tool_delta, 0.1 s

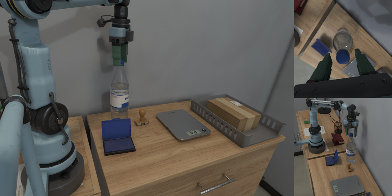R -91 171 706, 1 100 0, 25 0 97, 57. Camera 450, 3 42 91, 100 -8 0

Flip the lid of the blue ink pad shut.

R500500495
